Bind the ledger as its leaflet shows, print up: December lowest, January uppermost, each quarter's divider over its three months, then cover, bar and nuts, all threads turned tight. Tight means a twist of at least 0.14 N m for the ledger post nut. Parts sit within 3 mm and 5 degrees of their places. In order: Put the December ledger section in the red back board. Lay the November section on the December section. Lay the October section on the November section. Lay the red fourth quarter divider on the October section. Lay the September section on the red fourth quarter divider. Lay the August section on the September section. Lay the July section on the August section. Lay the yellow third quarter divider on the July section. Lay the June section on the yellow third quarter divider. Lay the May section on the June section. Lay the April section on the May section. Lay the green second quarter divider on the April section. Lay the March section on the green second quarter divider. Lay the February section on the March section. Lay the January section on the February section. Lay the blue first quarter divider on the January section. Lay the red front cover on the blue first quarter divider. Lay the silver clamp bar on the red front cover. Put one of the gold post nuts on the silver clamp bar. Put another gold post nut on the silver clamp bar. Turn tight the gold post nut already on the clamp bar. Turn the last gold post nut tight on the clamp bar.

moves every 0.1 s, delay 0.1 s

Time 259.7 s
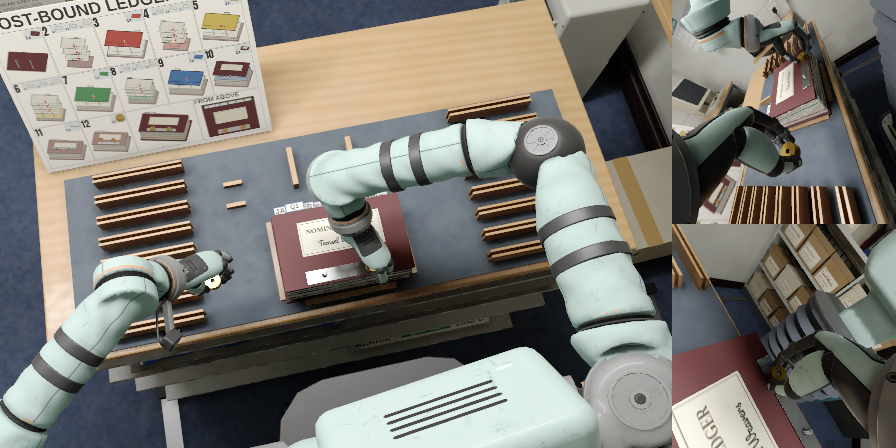C571 R520756323501600500544500410016t513524605i521552606m506554606e572681337 L457749313500600500426500433017t513477604i520448605m505446605e400711238

R501498500500553501500e545498500
R501498500500553501500
R501499500500553501500e540490496
R502499500501554501500
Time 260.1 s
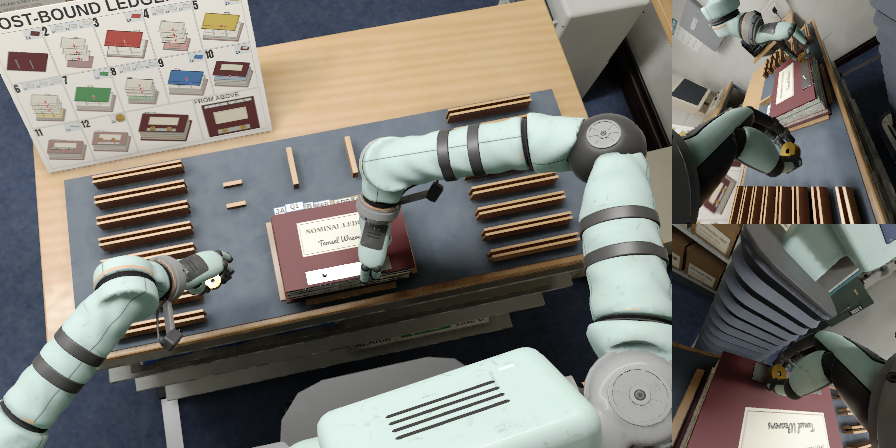C571 R520756323501600500463500407016t513524605i521552606m506554606e590681337 L458749313500600500426500433017t513477604i520448605m505446605e400711238

R502499500501552500500
R501498500500541501500e502465498
R500499499500530502500
R499499496500525501500
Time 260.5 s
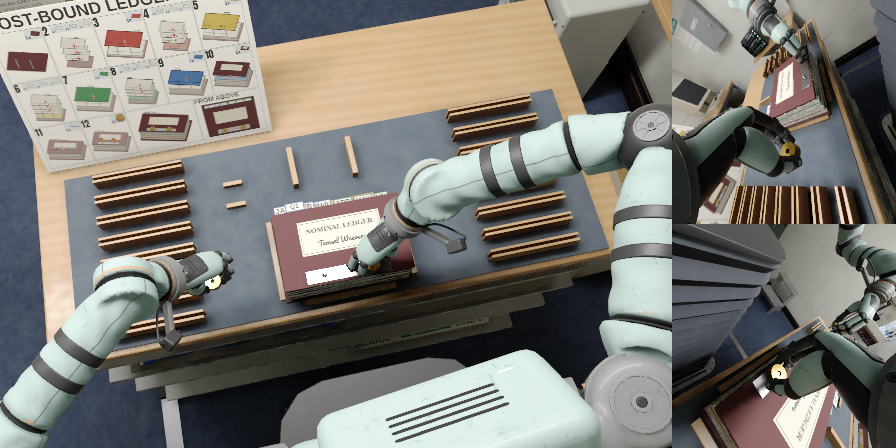C571 R520756323501600500409501458016t513524605i521552606m506554606e598669336 L458749313500600500426500433017t513477604i520448605m505446605e399711238

R501498497500523500500e413430484
R502498501501515499500t502520493i499494498m499493497
R502498501502506499500
R503498499
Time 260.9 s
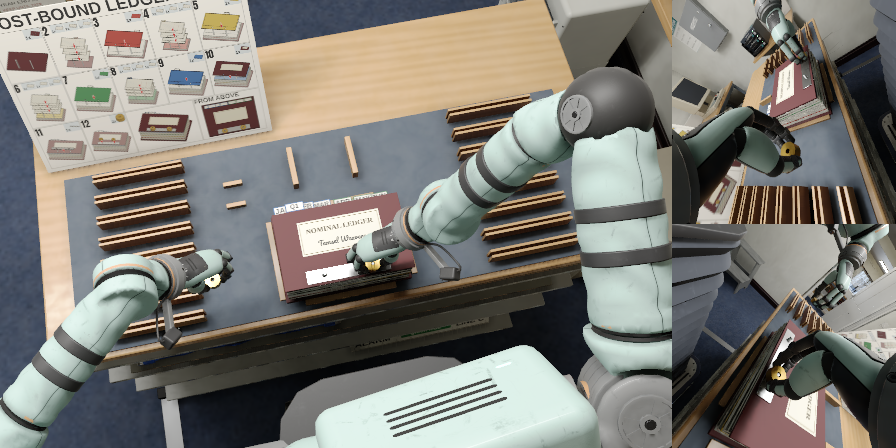C571 R520756323500600499400500491017t513523605i521551605m506553605e573645331 L457749313500600500426500433017t513477604i520448605m505446605e400711238

hold
hold
Rt501517495i498491497m499490496
Rt501510498i499495499m499494498
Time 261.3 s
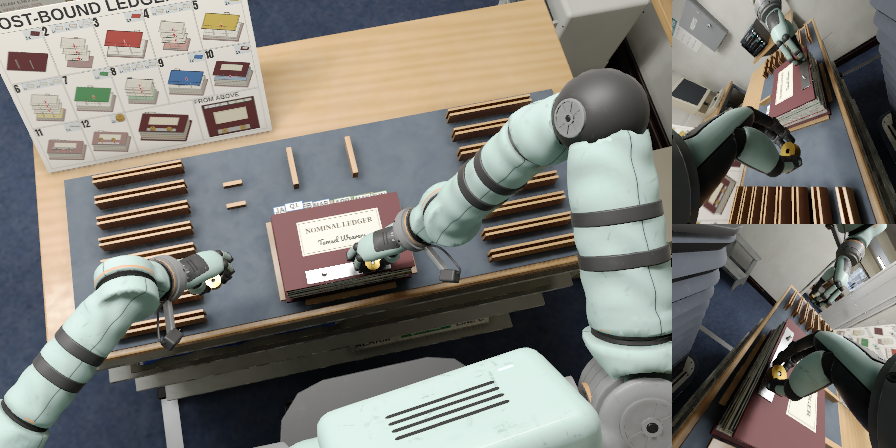C571 R520756323500600499400500492016t513524604i521552605m506554606e571645331 L458749313500600500426500433017t513477604i520448605m505446605e400711238

Rt500502500i500499500m500499500 Lt499489497
Rt500500499i500501500m500501500
Rt500500499i500502500m500502500
Rt500499500i500503500m500502500
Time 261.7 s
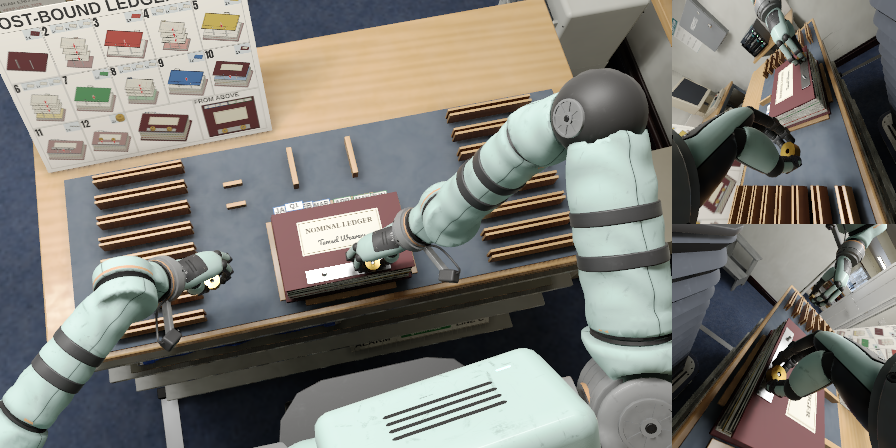C571 R520756323500600500400500492019t513522605i521553606m505555606e571645331 L457749313500600500426500433017t513477604i520448605m505446605e400711238

Rt500498500i500503500m500503500
Rt500494500i500507500m500506500
Rt500496500i499506500
Rm500503500
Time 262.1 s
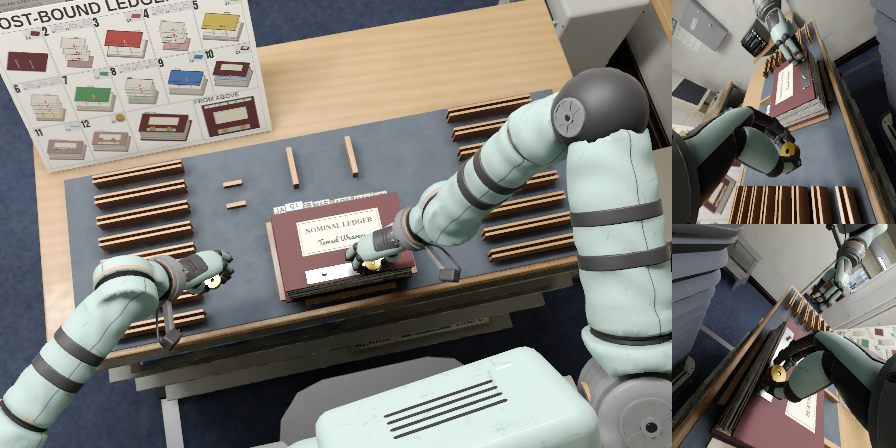C571 R520756323500600500400500491026t513520605i521557606m505559606e571645331 L457749313500600500426500433017t512477604i520448605m505446605e400711238

Rm500500499
hold
R502497499
R501496498500497500500
R500497496499489501500
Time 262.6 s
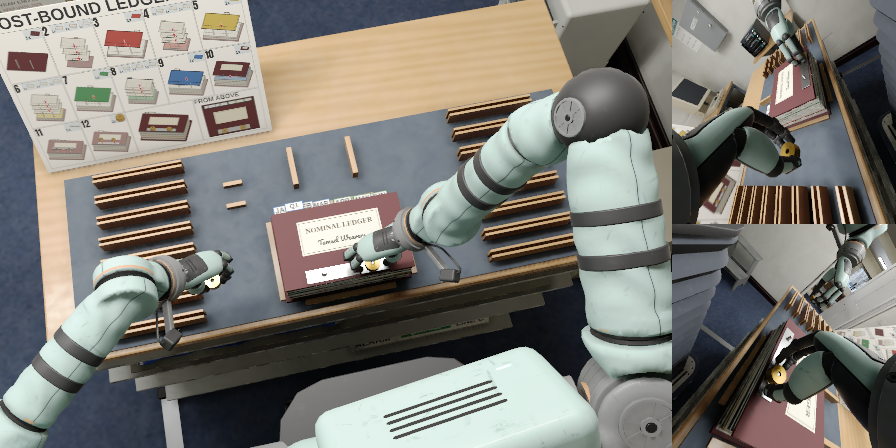C571 R520755323500600500400500491031t513517605i520561606m505561605e572644331 L457749313500600500426500433017t512477604i520448605m505446605e400711238

R498500495499483501500
R502500502501483500500e578568512
R506498506502483500500
R505498502500482500500t500501500
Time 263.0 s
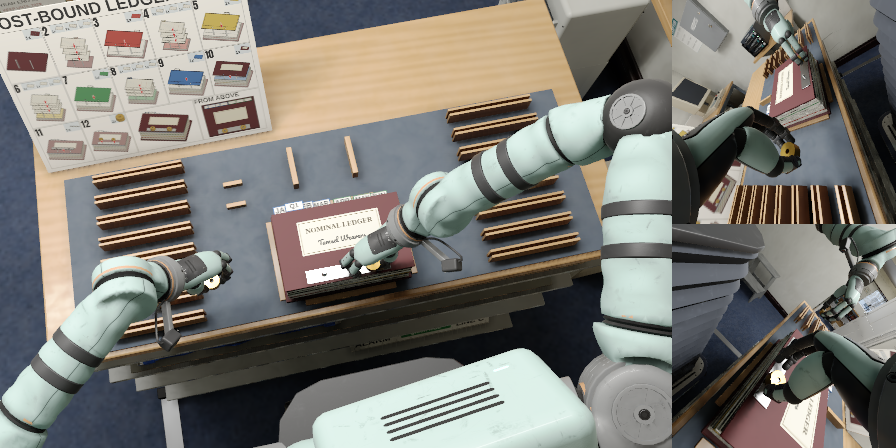C571 R519755322500600500404500470032t513517605i520561606m505561605e594661336 L457749313500600500426500433017t512477604i520448605m505446605e400711238

R500498498500475500500 Lt501489497i499503499
R498499497500460500500
R499499498500450500500e478527504
R500499499499447500500
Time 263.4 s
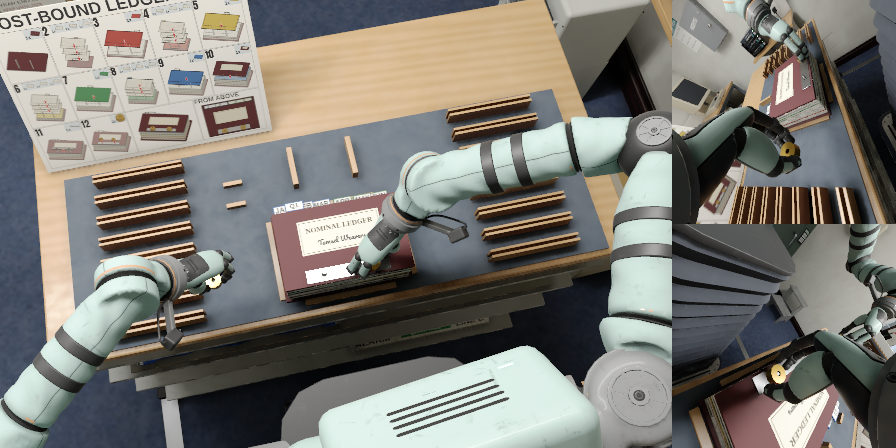C571 R521755323500600501426501433031t513518605i520561606m505561605e600678336 L458749313500600500426500433017t513476604i520448605m505446605e399711238

R500499499500446500500
R501501498500446499500e454503503
R501499498501446499500
R500499499501445499500
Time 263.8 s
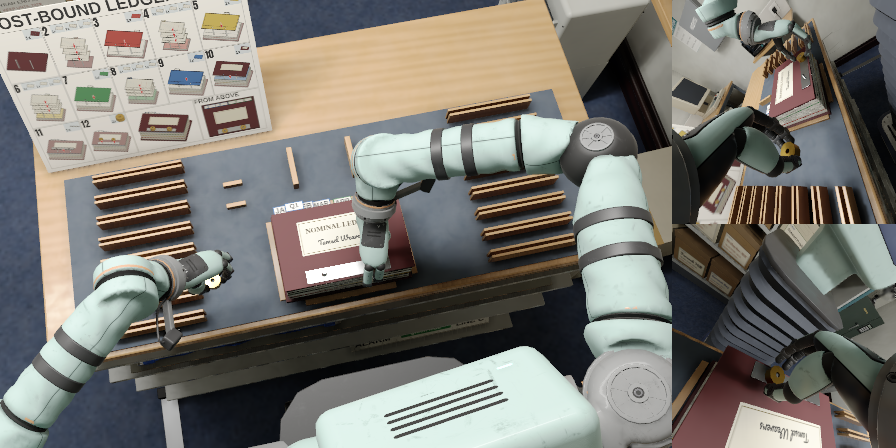C571 R520755323499600499499499400031t513518605i520561606m505561605e584683338 L457749313500600500426500433017t513476604i520448605m505446605e400711238

R501499499501445499500e458496496
R501499499502446499500
R502499499502446499500
R502499499502446499500
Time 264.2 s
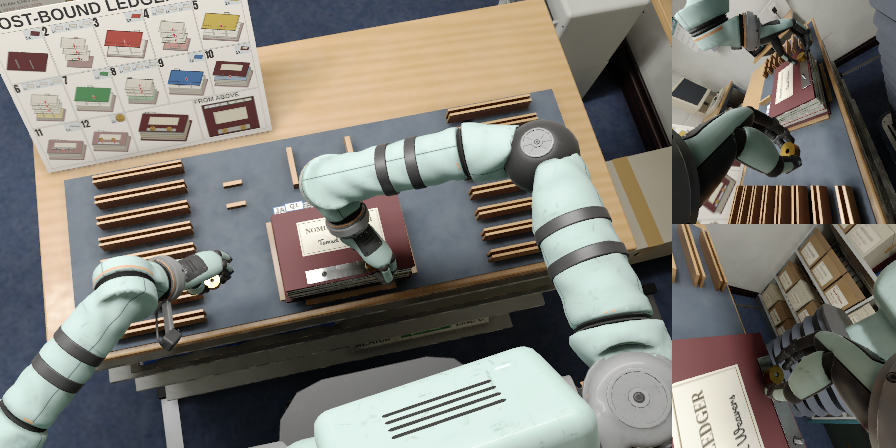C571 R520755323499600499574500432031t513518605i520561606m505561605e567682336 L457749313500600500426500433017t513476604i520448605m505446605e400711238

R502499500502446500500
R502499500502446500500
R502499499502446500500
R501499499501446500500
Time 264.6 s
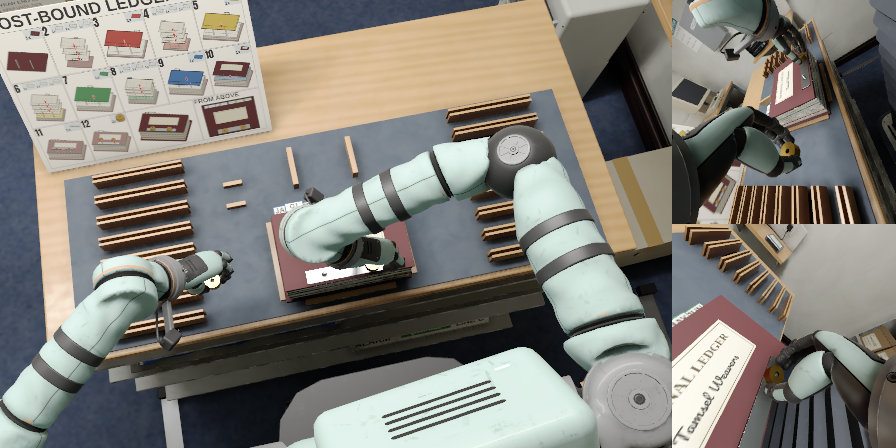C571 R520755323500600499600500509031t513518605i520561606m505561605e562683334 L457749313500600500426500433017t513476604i520448605m505446605e400711238

R501499499501446500500
R501499499501447500500
R502499499501457500500e526520501
R502499499501479501500
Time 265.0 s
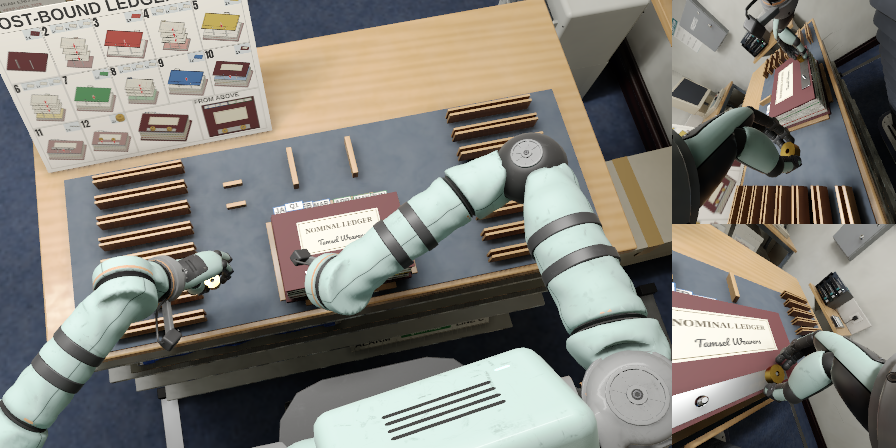C571 R520755323501600499560500580031t513518605i520561606m505561605e569690335 L457749313500600500426500433017t513476604i520448605m505446605e400711238

R501499499
hold
hold
hold
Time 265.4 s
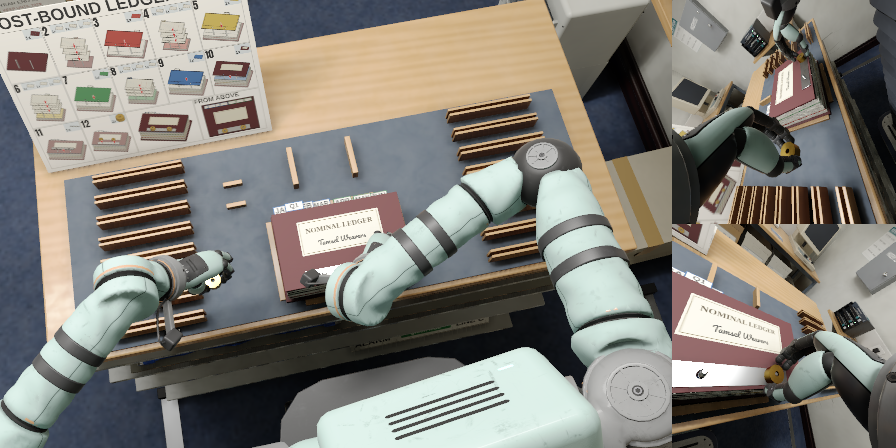C571 R520755323500600500544500590031t513518605i520561606m505561605e573693335 L457749313500600500426500433017t513476604i520448605m505446605e400711238

R502500499500500500500t500503500i500496499m500498500
R502501499t500505500i500493499m500495500
Rt500505500i500494500
Rt500505500i500496500m500495500
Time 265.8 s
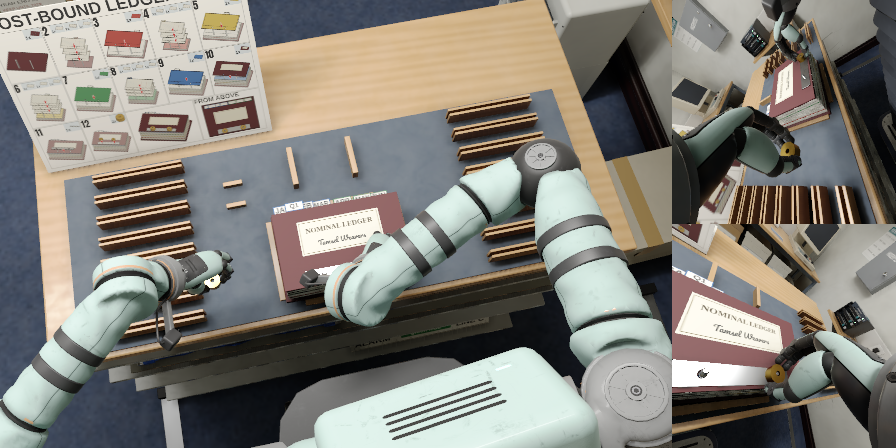C571 R520755323500600500544500590026t513520605i520558605m505559605e573693335 L457749313500600500426500433017t513476604i520448605m505446605e400711238

R501499499t500505500i500495500m500495500
Rt500499500i499500500m500495500
Rt500504499i499498500m500499500
Rt501510497i499495498m500497498
Rt501516495i499492497m500495497
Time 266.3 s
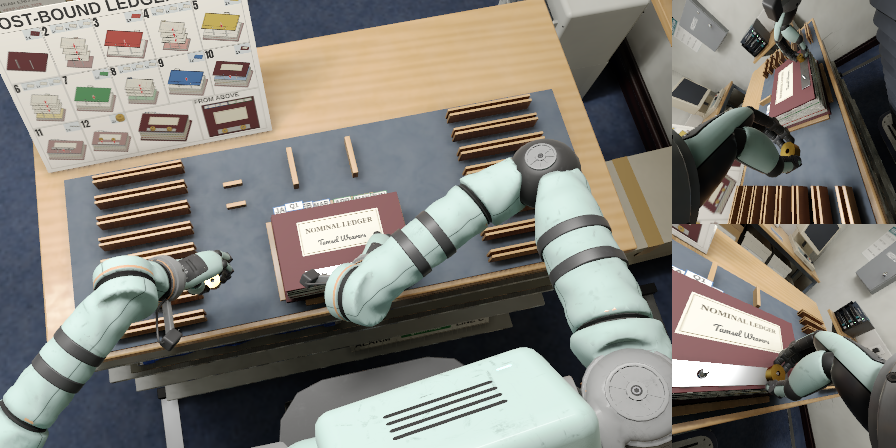C571 R520755323500600500544500590020t513522605i520555606m505554606e573693335 L457749313500600500426500433017t513476604i520448605m505446605e400711238

R501499499500504500500t501512497i499494498m500496498
R501499499500523500500t501512497m499495499
R501499500500543500500m499495498
R501498500500552500500i499493498
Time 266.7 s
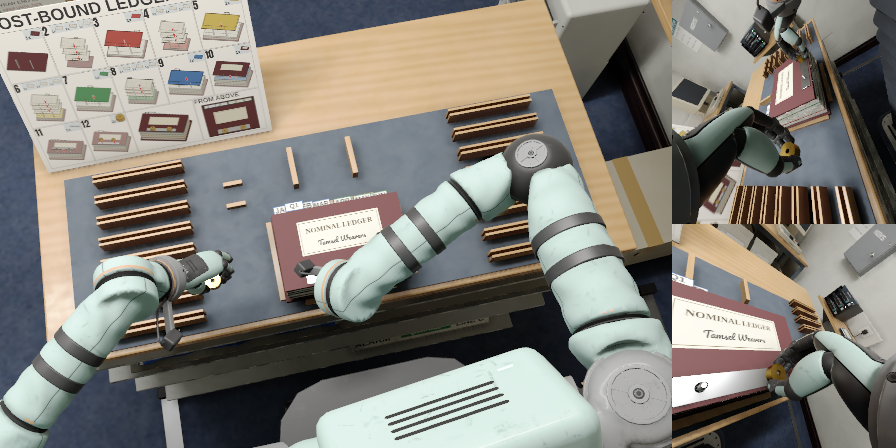C571 R520756323500600500564500576017t512524604i520554605m505554605e569690335 L457749313500600500426500433017t513476604i520448605m505446605e400711238

R501498500500554500500t502514496m500495498e481484497
R502498499500554500500t503516495i499492498m500494498
R502498499500554500500t504516495
R502498500500554500500
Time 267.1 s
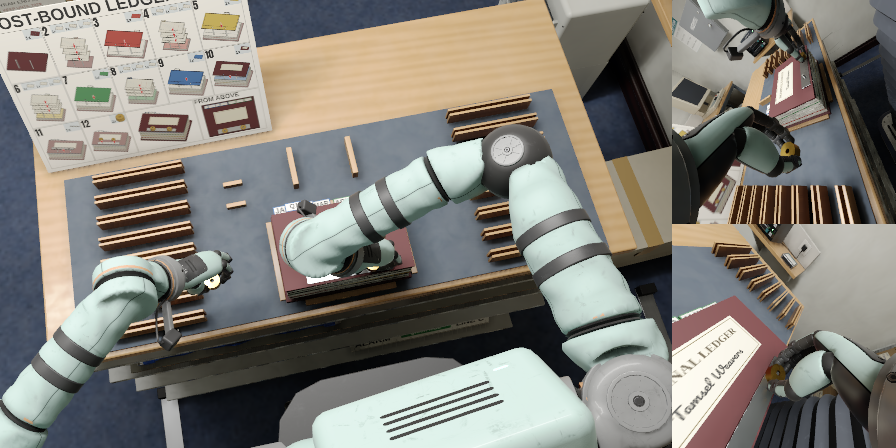C571 R520756323500600500600500504017t512524604i520554605m505553605e560681334 L457749313500600500426500433017t513476604i520448605m505446605e400711238

R502498499500554500500
R502499499500554501500
R503499500500554501500
R503498499499554501500
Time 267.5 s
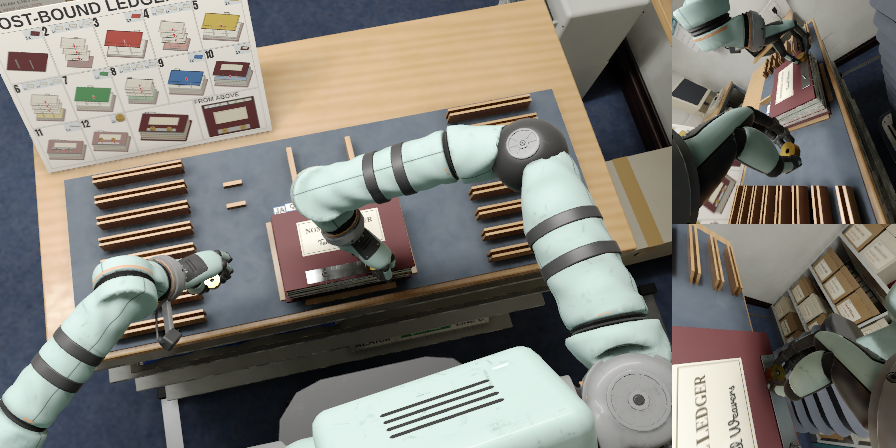C571 R520756323500600501570500428017t513524604i520554605m505553605e565680335 L457749313500600500426500433017t513476604i520448605m505446605e400711238

R503498499499553501500
R503499499500553500500e540501503
R503498498500554500500
R503498498500554501500e544496498
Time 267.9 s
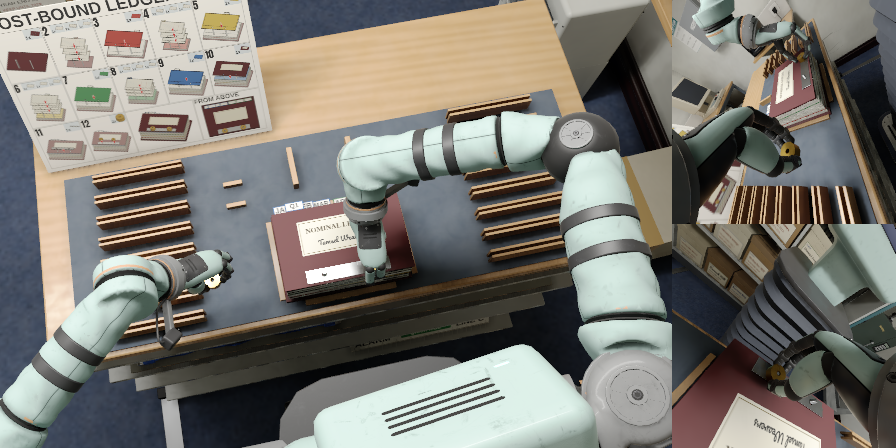C571 R520756323501600500494501400017t512524604i520554605m505553605e580681338 L457749313500600500426500433017t513476604i520448605m505446605e400711238

R503499498500554501500
R502499498500554501500e536485494
R502498498500550501500
R502498498500530502500
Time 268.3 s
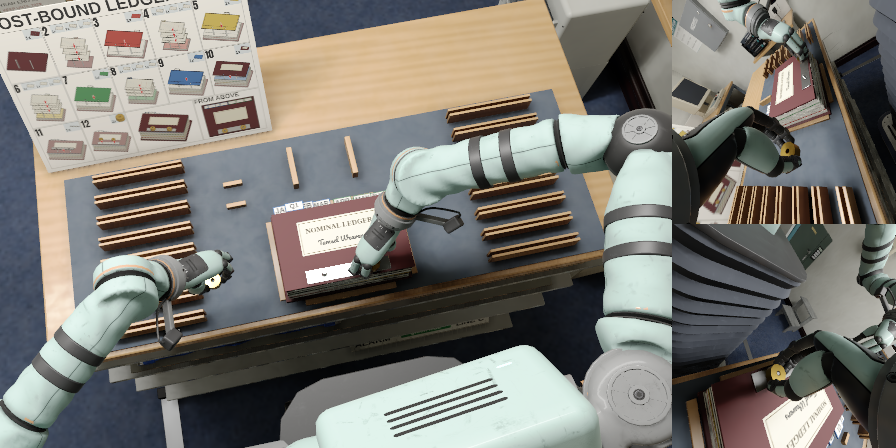C571 R520756323501600500423501437017t512524604i520554605m505553605e598676337 L457749313500600500426500433017t513476604i520448605m505446605e400711238

R502498498500510502500
hold
R501498498500500500500
Rt504512497i499494498m500496498
